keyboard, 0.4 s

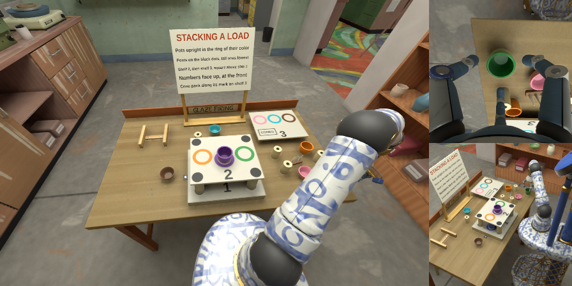R 577 655 384, 1 100 1, -92 0 39, 85, tips 0 -51 147, 44 25 147, -43 25 147. Base. Head -6 49. Camera 738, 0 75 66, 100 0 0

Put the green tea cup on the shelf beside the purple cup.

> f6
